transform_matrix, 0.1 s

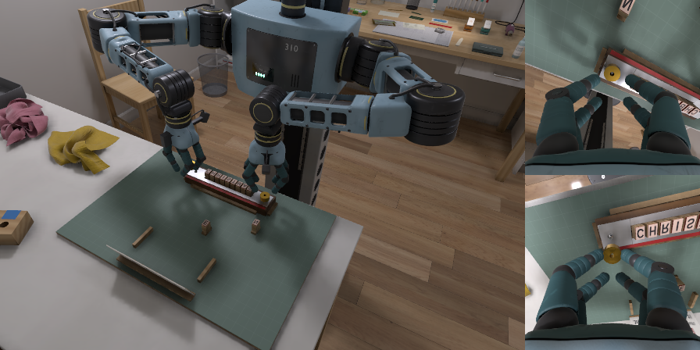R 395 -121 78, 0 0 -100, 19 98 1, 19, tips 19 -18 131, 19 18 131, -19 12 130, -19 -12 130. L 344 86 73, 0 0 -100, 42 -91 0, 32, tips 19 24 131, 19 -24 131, -19 -24 131, -19 24 131. Base. Camera 915 352 659, -67 -32 -66, -46 89 4
right matrix: -0.981 0.194 0.004 0.395 0.194 0.981 0.005 -0.121 -0.003 0.005 -1.000 0.078; gripper: 0.019; thumb: 0.019 -0.018 0.131; index: 0.019 0.018 0.131; middle: -0.019 0.012 0.130; ring: -0.019 -0.012 0.130
left matrix: 0.909 0.416 -0.003 0.344 0.416 -0.909 0.000 0.086 -0.003 -0.001 -1.000 0.073; gripper: 0.032; thumb: 0.019 0.024 0.131; index: 0.019 -0.024 0.131; middle: -0.019 -0.024 0.131; ring: -0.019 0.024 0.131
base: 0.000 0.000 0.000

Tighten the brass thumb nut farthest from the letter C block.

right matrix: -0.983 0.185 -0.005 0.392 0.185 0.983 -0.001 -0.124 0.005 -0.002 -1.000 0.076; gripper: 0.004; thumb: 0.019 -0.015 0.130; index: 0.019 0.012 0.129; middle: -0.019 0.013 0.130
left matrix: 0.909 0.416 -0.003 0.345 0.416 -0.909 0.000 0.086 -0.003 -0.001 -1.000 0.073; thumb: 0.019 0.025 0.131; index: 0.019 -0.025 0.131; ring: -0.019 0.025 0.131
